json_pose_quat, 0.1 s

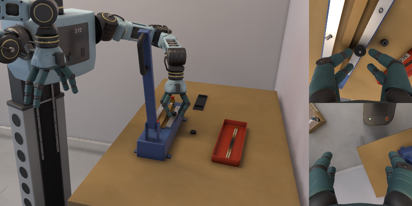R 329 -261 305, 0 0 -100, 0 100 0, 112, tips 19 -66 131, 19 66 131, -19 66 131, -19 -66 131. L 429 242 102, 9 -9 -99, 72 70 0, 31, tips 19 24 131, 19 -24 131, -19 -24 131, -19 23 131. Base. Camera 1034 -813 640, -51 77 -38, 82 57 3
{"right": {"position": [0.329, -0.261, 0.305], "rotation": [0.001, 0.000, -1.000, -0.001], "gripper": 0.112, "thumb": [0.019, -0.066, 0.131], "index": [0.019, 0.066, 0.131], "middle": [-0.019, 0.066, 0.131], "ring": [-0.019, -0.066, 0.131]}, "left": {"position": [0.429, 0.242, 0.102], "rotation": [0.058, 0.389, 0.919, -0.024], "gripper": 0.031, "thumb": [0.019, 0.024, 0.131], "index": [0.019, -0.024, 0.131], "middle": [-0.019, -0.024, 0.131], "ring": [-0.019, 0.023, 0.131]}, "base": [0.000, 0.000, 0.000]}

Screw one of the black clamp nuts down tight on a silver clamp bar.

{"left": {"position": [0.434, 0.251, 0.102], "rotation": [0.062, 0.095, 0.994, -0.005], "gripper": 0.032, "thumb": [0.019, 0.023, 0.131], "middle": [-0.019, -0.023, 0.131], "ring": [-0.019, 0.024, 0.131]}}
